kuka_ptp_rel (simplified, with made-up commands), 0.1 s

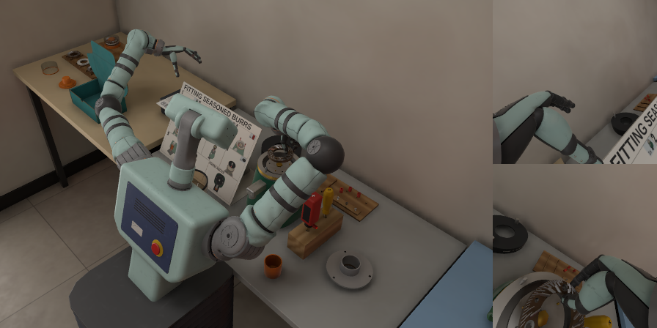R joints 155 54 -105 111 129 -97 131, 506 -64 250, -5 2 -100, 94 -34 -6, 4, tips 13 26 104, 13 49 105, 6 37 53. L joints 42 91 15 66 159 -98 15, 538 484 313, 14 -60 -79, -89 27 -36, 81, tips 13 10 103, 18 -89 104, 3 -89 105. Torso joints 105. Base. Camera -411 -784 1193, 53 53 -66, 71 -70 1

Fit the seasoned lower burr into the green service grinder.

R: PTP_REL {A1 0.06, A2 -0.03, A3 0.00, A4 0.17, A5 0.01, A6 0.03, A7 0.19}
R: GRIP(0.0)
L: PTP_REL {A1 -0.07, A2 0.01, A3 0.07, A4 0.04, A5 0.00, A6 0.01, A7 0.01}
